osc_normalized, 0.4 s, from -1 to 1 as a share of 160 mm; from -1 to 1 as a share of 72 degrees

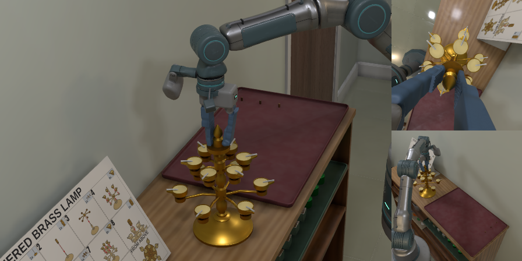R 648 242 1124, 1 1 -100, 96 -27 1, 26. Base. Camera 515 1593 1961, 11 -85 -51, -99 -9 -6

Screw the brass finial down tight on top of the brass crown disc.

[-0.020, -0.029, -0.001, 0.006, 0.004, -0.408, 1.00, 0.000, 0.000, 0.000]
